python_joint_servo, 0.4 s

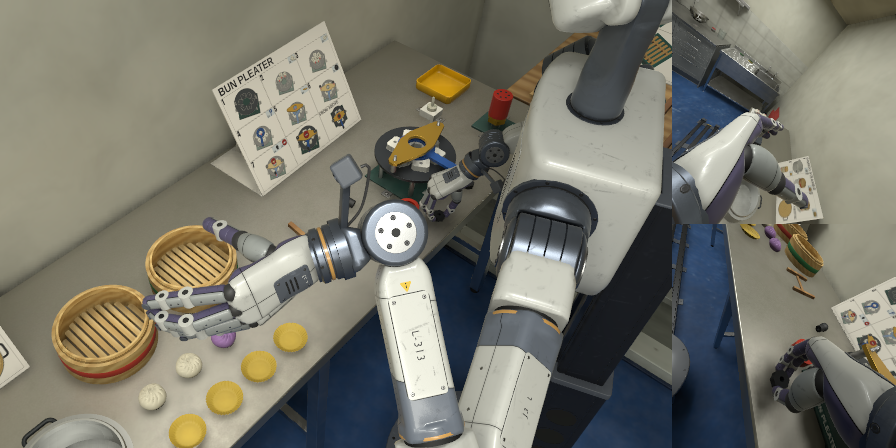R joints -46 48 -2 111 51 -23 -23, 258 -337 20, 0 0 -100, 87 50 0, 20, tips 15 30 124, 24 65 125, 5 65 125, -10 40 61, -21 39 55. L joints -2 74 46 140 36 -96 135, 438 474 667, 98 -4 -22, -3 -100 4, 96, tips 15 12 123, 21 -106 124, 4 -106 125, -13 -107 122, -28 -104 102. Torso joints 888. Base. Camera 158 839 1220, 20 -64 -74, -94 -35 4
right.servo_j([-0.801, 0.845, -0.032, 1.935, 0.896, -0.398, -0.396])
right.gripper.move(0.020)
right.move_thumb(0.015, 0.030, 0.124)
right.move_index(0.024, 0.065, 0.125)
right.move_middle(0.005, 0.065, 0.125)
right.move_ring(-0.010, 0.040, 0.061)
right.move_little(-0.021, 0.039, 0.055)
left.servo_j([-0.034, 1.293, 0.802, 2.443, 0.626, -1.674, 2.353])
left.gripper.move(0.096)
left.move_thumb(0.015, 0.012, 0.123)
left.move_index(0.021, -0.106, 0.124)
left.move_middle(0.004, -0.106, 0.125)
left.move_ring(-0.013, -0.107, 0.122)
left.move_little(-0.028, -0.104, 0.102)
torso.move(0.888)
base.move(0.000, 0.000, 0.000)

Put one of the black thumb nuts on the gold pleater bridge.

right.servo_j([-0.819, 0.854, -0.013, 1.957, 0.895, -0.407, -0.386])
right.gripper.move(0.005)
right.move_thumb(0.018, 0.057, 0.113)
right.move_index(0.022, 0.051, 0.120)
right.move_middle(0.005, 0.052, 0.120)
right.move_ring(-0.010, 0.041, 0.057)
right.move_little(-0.021, 0.040, 0.053)
